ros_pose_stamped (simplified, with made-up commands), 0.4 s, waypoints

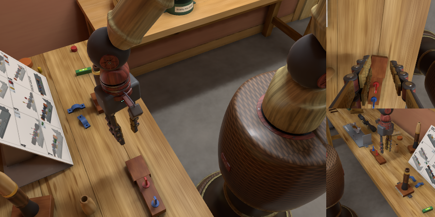R 483 -89 1005, -1 -1 -100, -95 -31 1, 36. Camera 521 362 1632, -19 -60 -77, -95 32 -1
pose: {position: {x: 0.4833, y: -0.0888, z: 1.0051}, orientation: {x: 0.809, y: -0.588, z: -0.001, w: 0.005}}
gripper: {position: 0.0359}

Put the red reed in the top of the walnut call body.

pose: {position: {x: 0.4698, y: 0.0152, z: 0.9521}, orientation: {x: 0.762, y: -0.648, z: -0.002, w: 0.004}}
